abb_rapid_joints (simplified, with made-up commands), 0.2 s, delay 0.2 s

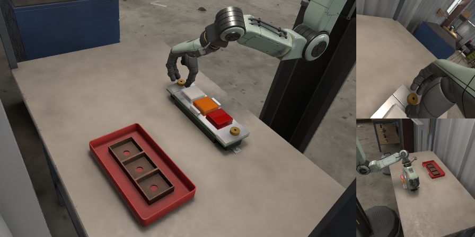R joints 23 -2 114 -35 -96 61, 420 -264 71, 0 0 -100, -5 -100 0, 35, tips 20 30 149, 30 83 149, 8 83 150, -13 48 79. Torso joints 761. Base. Camera 1071 214 597, -61 -44 -65, -65 75 10
MoveAbsJ [23.1,-1.8,113.8,-34.8,-96.3,61.0], v10, fine, tool0;
g_MoveTo 34.6;
Set_thumb [19.9,29.6,148.9];
Set_index [30.5,83.1,149.5];
Set_middle [8.0,83.5,150.1];
Set_ring [-13.2,48.1,79.1];
Set_torso [761.3];
Set_base [0.0,0.0,0.0];

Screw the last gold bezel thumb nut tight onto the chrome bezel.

MoveAbsJ [26.7,-3.6,122.1,-27.9,-92.9,43.1], v200, fine, tool0;
g_MoveTo 36.0;
Set_thumb [20.3,28.6,149.2];
Set_index [30.4,83.0,149.5];
Set_middle [8.0,83.2,150.1];
Set_ring [-13.3,48.1,79.6];
